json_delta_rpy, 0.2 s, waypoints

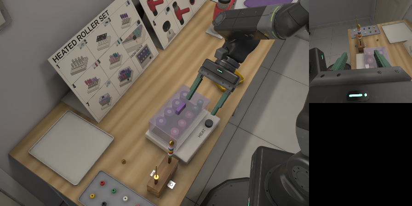R 376 -135 232, 32 73 -60, 92 -40 0, 77. Base. Camera 382 358 943, 15 -53 -83, -96 -27 0

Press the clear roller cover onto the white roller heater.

{"arm": {"position": {"x": -30.5, "y": 15.1, "z": 12.3}, "rotation": {"roll": 0.2, "pitch": 0.1, "yaw": 0.3}, "grip": 0.76}}
